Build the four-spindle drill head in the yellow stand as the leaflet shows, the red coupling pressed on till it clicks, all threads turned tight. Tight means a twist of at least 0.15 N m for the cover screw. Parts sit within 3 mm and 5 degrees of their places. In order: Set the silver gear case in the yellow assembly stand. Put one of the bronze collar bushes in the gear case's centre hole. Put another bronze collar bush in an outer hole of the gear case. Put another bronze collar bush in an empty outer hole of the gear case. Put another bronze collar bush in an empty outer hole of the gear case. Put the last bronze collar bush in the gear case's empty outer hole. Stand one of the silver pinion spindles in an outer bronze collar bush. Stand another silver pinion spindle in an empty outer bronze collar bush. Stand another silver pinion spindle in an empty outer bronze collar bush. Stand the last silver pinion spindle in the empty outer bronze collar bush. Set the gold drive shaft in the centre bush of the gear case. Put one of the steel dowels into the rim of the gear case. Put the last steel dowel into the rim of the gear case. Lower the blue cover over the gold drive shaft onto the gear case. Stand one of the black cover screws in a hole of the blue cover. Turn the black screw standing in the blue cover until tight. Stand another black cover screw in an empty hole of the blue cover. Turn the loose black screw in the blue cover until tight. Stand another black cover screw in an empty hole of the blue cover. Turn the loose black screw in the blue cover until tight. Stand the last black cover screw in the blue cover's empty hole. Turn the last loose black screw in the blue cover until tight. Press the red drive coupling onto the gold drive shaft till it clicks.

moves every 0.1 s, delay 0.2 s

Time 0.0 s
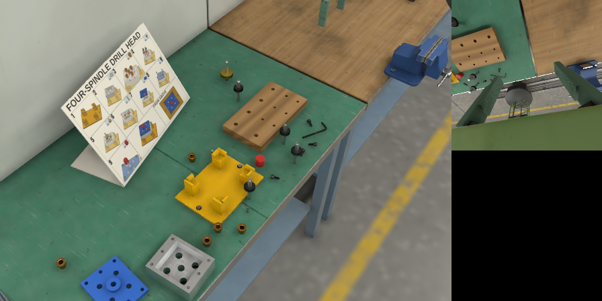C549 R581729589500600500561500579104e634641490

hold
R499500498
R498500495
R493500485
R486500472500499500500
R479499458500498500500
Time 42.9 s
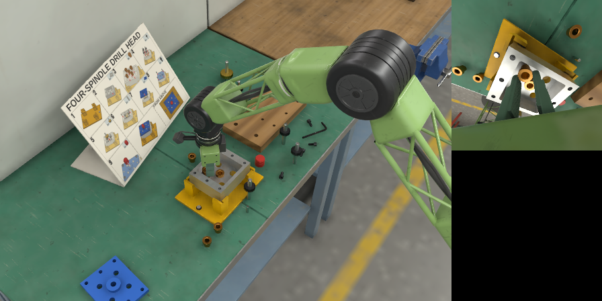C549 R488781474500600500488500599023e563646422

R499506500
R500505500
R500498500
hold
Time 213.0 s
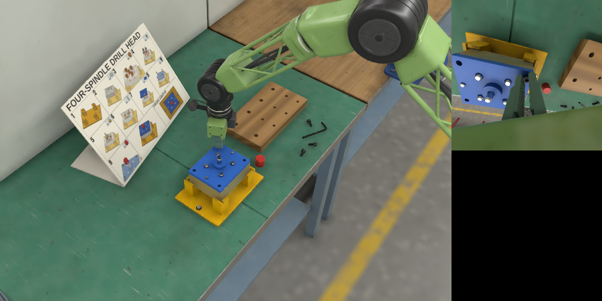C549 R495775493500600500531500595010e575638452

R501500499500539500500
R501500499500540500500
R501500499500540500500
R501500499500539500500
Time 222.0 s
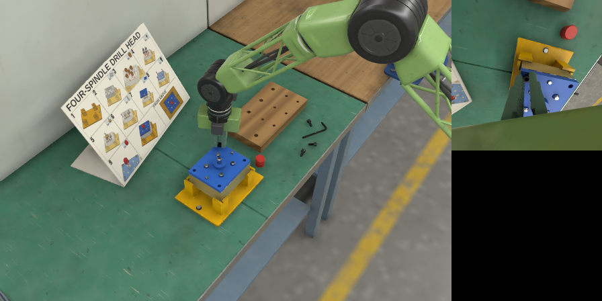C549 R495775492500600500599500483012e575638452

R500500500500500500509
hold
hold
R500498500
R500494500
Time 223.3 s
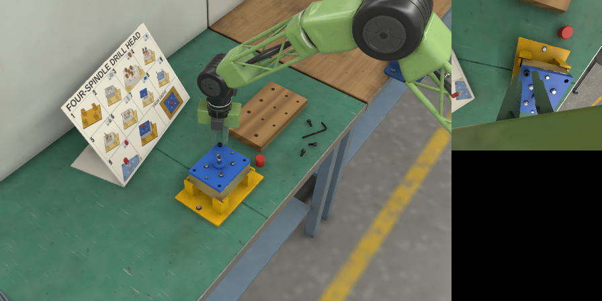C549 R495771492500600500599500483021e576636451

R500483500
R500478500
R500480500
R500488500
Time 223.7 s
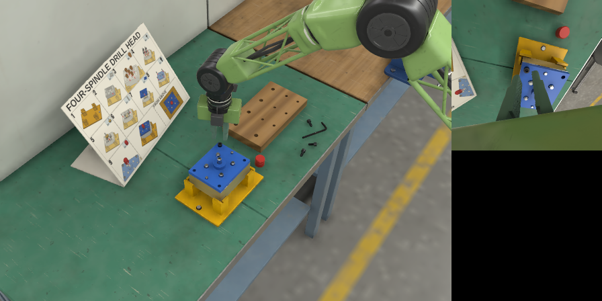C549 R495764492500600500599500483021e579633450

hold
R500499500
hold
hold
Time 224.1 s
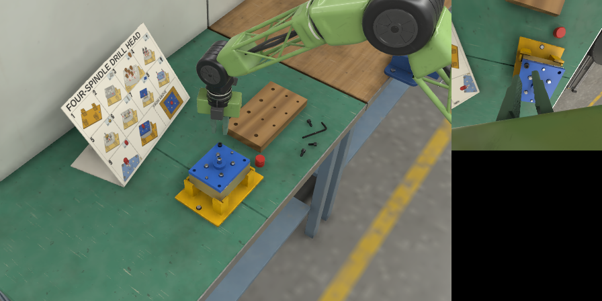C549 R495761492500600500599500483021e580631450

B499496499
B495487495
B490474490
B487461486
B484451483
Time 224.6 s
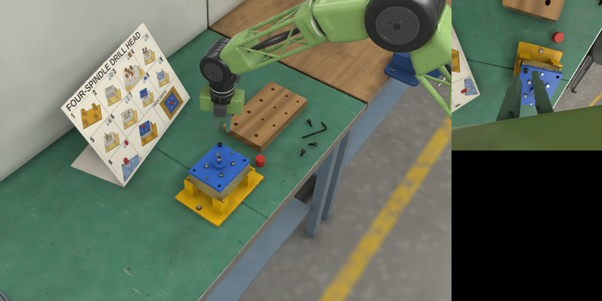C549 R500761500500600500598500482021e584631456

B482446481
B483446481
B486450482
B489458485
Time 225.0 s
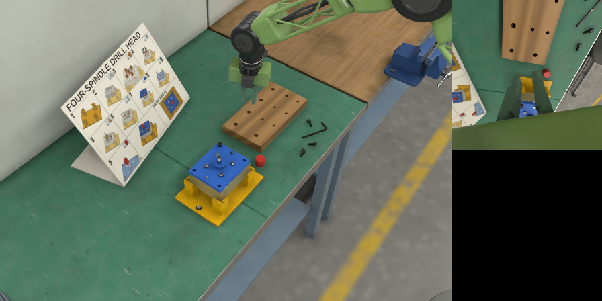C549 R522761531500600500597500476021e603631482

B492469489
B495482493
hold
hold
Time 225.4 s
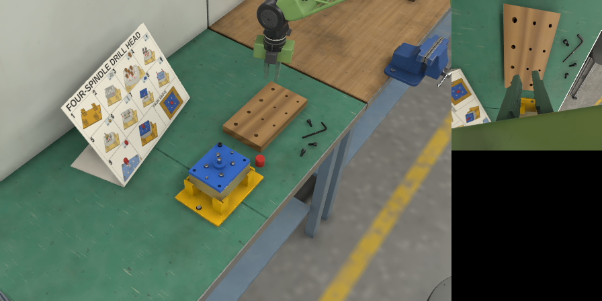C549 R536761551500600500596500473021e615631499

hold
hold
hold
hold
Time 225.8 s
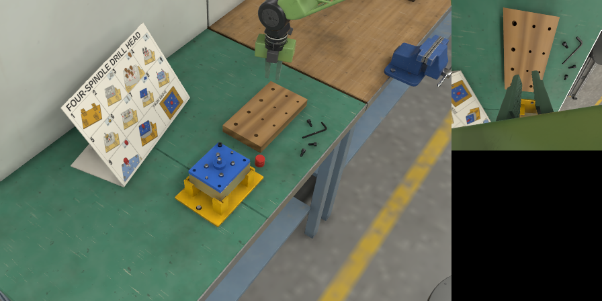C549 R535761550500600500596500473021e615631499

R502500497498500501500
R505500493495501502500
R512500483489502505500
R518501471482503508500
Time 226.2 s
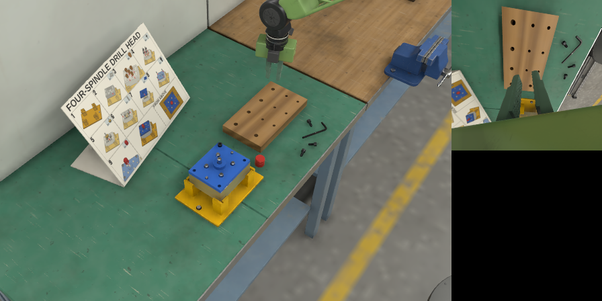C549 R536761549499600496596500472021e616631499

R523505464477504510500
R524511462474505511500
R525517461473505511500
R526525460472504511500
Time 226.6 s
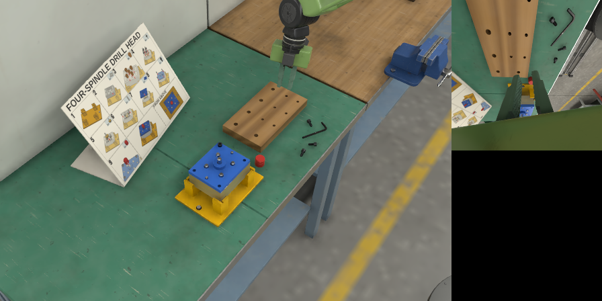C549 R546763535484593466594503466021e624627504

R526533461471504511500
R524540465473503509500
R521544471478502507500
R513542481486502505500
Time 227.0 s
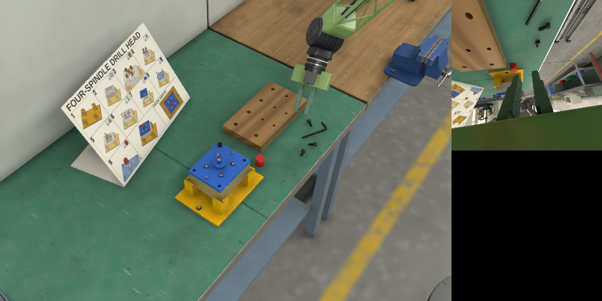C549 R557777518469569434591502459021e624637518

R507535492493501502500
R503521497
R500512499499500500500
hold
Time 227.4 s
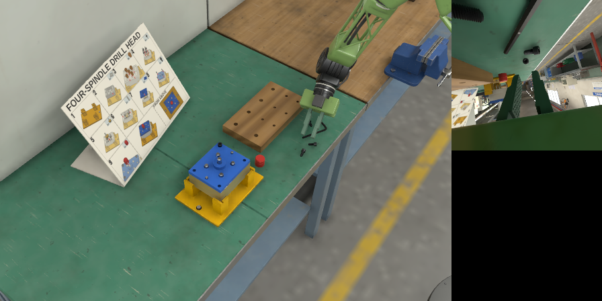C549 R561792513465558426590500457021e619650527

hold
hold
hold
hold
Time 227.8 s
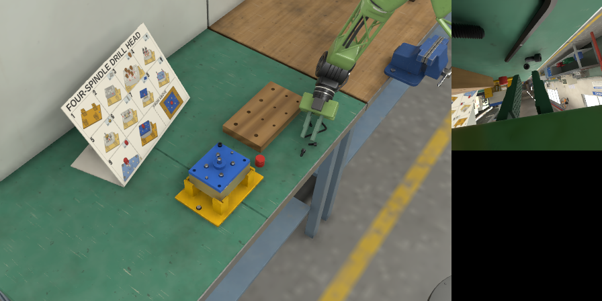C549 R561793513465557426590500457021e618651527

hold
hold
R499500499
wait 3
R500501498500501500500
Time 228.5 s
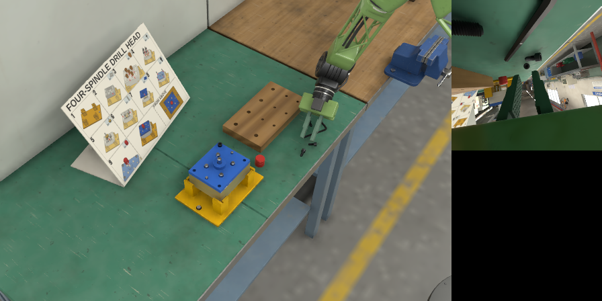C549 R561793513465557426590500457021e618651527

R499502496
R497506492500501500500
R495510488
R493511486
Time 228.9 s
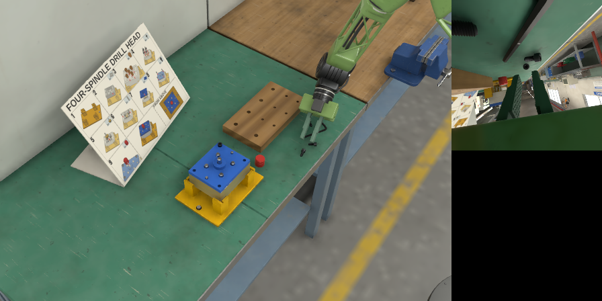C549 R560794511464557426590500456021e617652526

R493510487
R495507491
R498504495
hold
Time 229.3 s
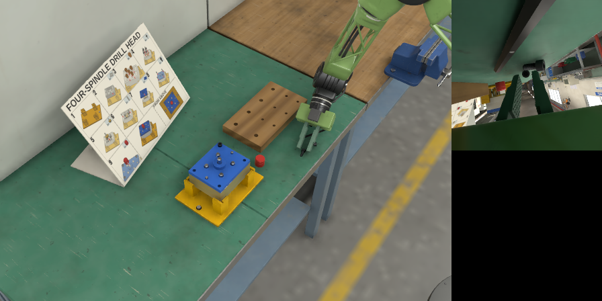C549 R557798505464557426590500456021e613655524

hold
R500500500500500500479
hold
hold
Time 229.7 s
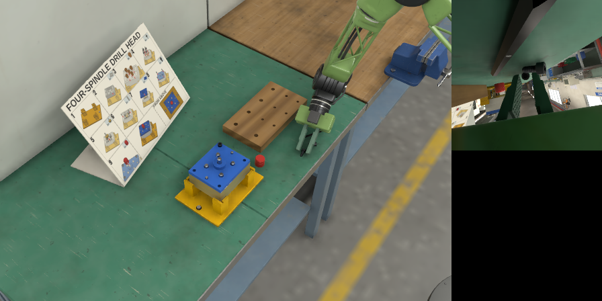C549 R557799505464557427590500456020e612655524

hold
hold
hold
hold
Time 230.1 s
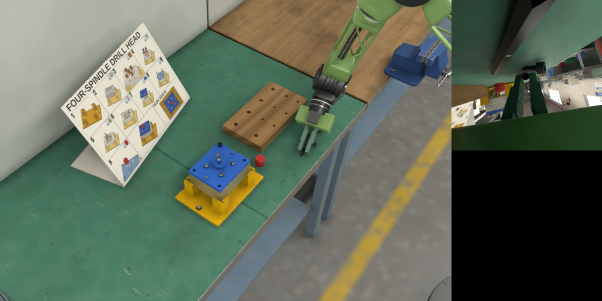C549 R557799505464557427590500456012e612655524

hold
R497496501500502500500
R494493501500503500500
R492495500500505500500
R491499501500506500500
hold
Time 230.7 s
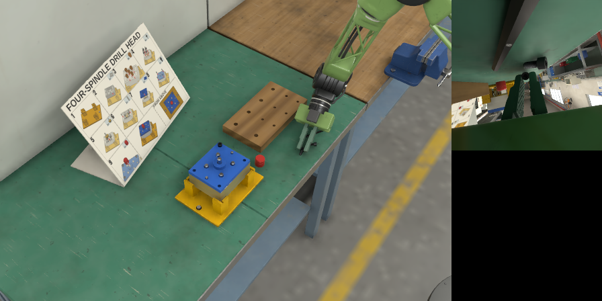C549 R556797505462557427589500454012e613653523

R499499500
hold
hold
hold
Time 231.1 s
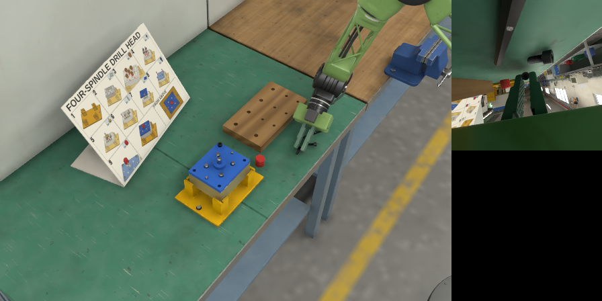C549 R554797505458557429586500449012e613653522

R500501500
hold
R499501500
R499502500
hold
R500502500
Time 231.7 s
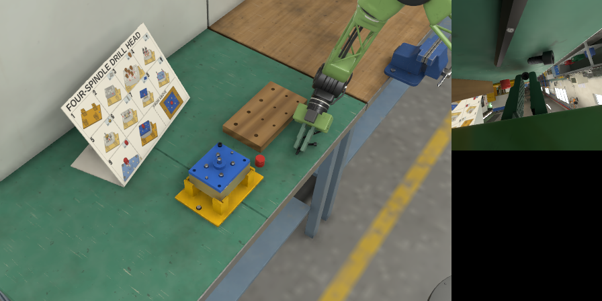C549 R553797505458557429586500449012e612653522

R501502500
R500502500
R500502500
R500501500
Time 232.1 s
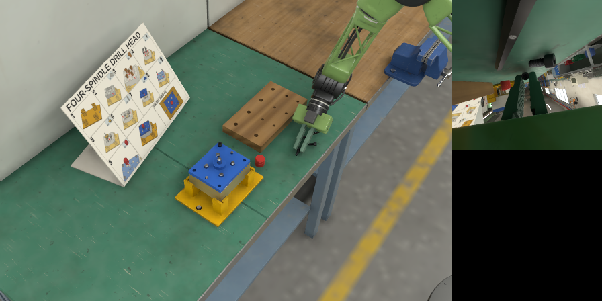C549 R554798505458557429586500449012e612654523

R500500500499500500510
hold
hold
hold
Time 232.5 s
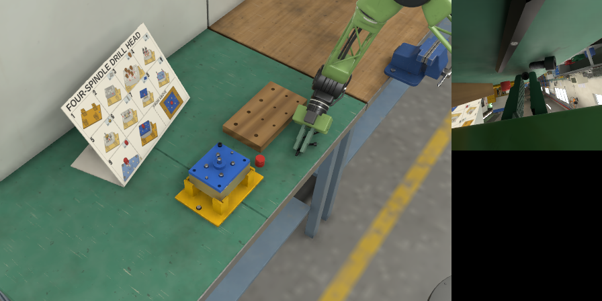C549 R554798505458557429586499449017e612655523

hold
hold
R501501501
R501501502501499500500
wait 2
